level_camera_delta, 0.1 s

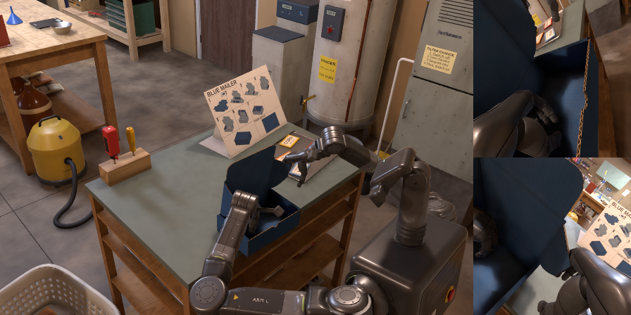R 205 893 1202, -11 99 -7, -82 -5 58, 52, tips 15 14 124, 20 82 125, 4 79 125, -13 80 122, -28 82 110. L 70 998 1061, 0 100 0, -19 0 -98, 15, tips 16 -33 123, 21 -62 124, 4 -64 124, -13 -67 122, -28 -69 109. Base. Camera 1874, 1 55 83, 100 -2 0

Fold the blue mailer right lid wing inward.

R499501500500500500498t500500500i501494500m500500500r500500500l500500500 L499512498498500501520t499512503i500489503m499493503l500500500 B500500500
